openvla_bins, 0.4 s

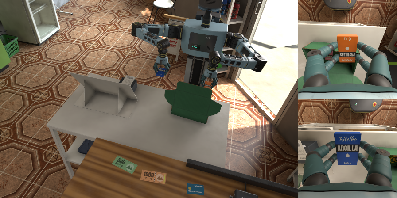R 92 -202 1680, -2 73 69, 96 21 -19, 50, tips 19 -32 131, 19 34 131, -19 33 131, -19 -33 131. L 407 -99 1593, -2 73 69, 96 20 -19, 39, tips 18 28 131, 19 -28 131, -19 -28 131, -19 28 131. Base. Camera 2022, 2 -73 -68

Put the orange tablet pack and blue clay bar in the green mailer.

128 128 128 128 128 128 80 128 128 128 128 128 128 128 128 128 128 128 128 128 128 128 128 128 128 56 128 128 128 128 128 128 128 128 128 128 128 128 144 167 120
